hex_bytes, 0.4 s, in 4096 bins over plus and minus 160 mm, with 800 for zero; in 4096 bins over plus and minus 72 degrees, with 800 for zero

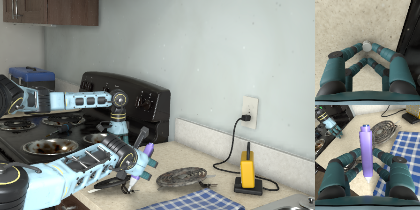R -31 380 1067, 25 42 87, 86 32 -40, 16, tips 19 -17 130, 19 16 130, -19 17 131, -19 -16 130. L -141 497 1526, 0 100 0, -59 0 81, 14, tips 19 14 131, 19 -16 131, -19 -6 130, -19 6 130. Camera 514, 1 19 98, 100 -4 0

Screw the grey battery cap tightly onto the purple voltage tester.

85385E7FF7DA81477BFC88008008008008008008008008008008008008057FF72F800800800FFF800800800800800800800800800800800800
